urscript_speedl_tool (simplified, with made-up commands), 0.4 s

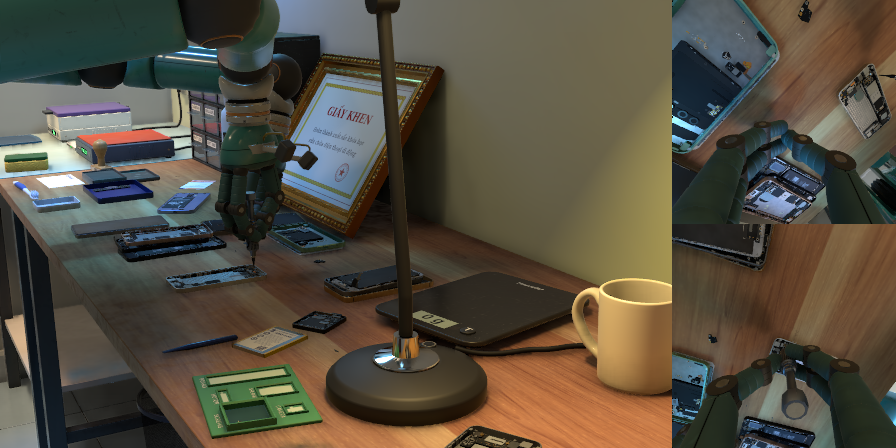R -119 318 1231, 1 100 0, -66 1 -75, 4, tips 0 -10 145, 12 9 146, -12 12 145. L -137 354 1381, -20 95 -23, -34 -29 -90, 0, tips 0 6 145, 12 -4 146, -12 -3 146. Base. Camera 391, -1 25 97, 100 2 0

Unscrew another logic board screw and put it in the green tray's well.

right: speedl(in_tool([0.003, 0.006, 0.000, 0.01, 0.00, 1.92]), a=5)
right: rq_move(255)
right: set_thumb([0.000, 0.017, -0.010])
right: set_index([0.000, -0.014, -0.004])
right: set_middle([0.000, -0.012, -0.005])
left: speedl(in_tool([0.000, 0.000, 0.000, 0.00, 0.00, 0.00]), a=5)
left: rq_move(255)
left: set_thumb([0.000, 0.000, 0.000])
left: set_index([0.000, 0.000, 0.000])
left: set_middle([0.000, 0.000, 0.000])
set_base([0.000, 0.000, 0.000])
